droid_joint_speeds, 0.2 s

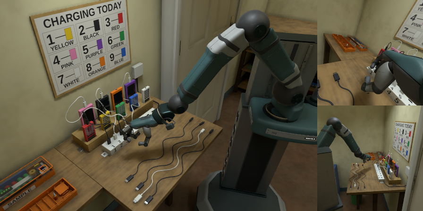R joints 68 33 113 -21 24, 322 -562 88, 35 -22 -91, 5 -97 25, 17, tips 17 25 106, 17 69 108, 7 44 74. Torso joints 594. Base. Camera 936 -322 749, -79 -18 -59, -23 97 0

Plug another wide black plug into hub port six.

[-0.12, 0.09, -0.03, 0.22, 1.04, 0.82, 0.000, 0.000, 0.000, 0.000, 0.000, 0.000, 0.000, 0.000, 0.000, 0.000, 0.000, 0.000, 0.00]
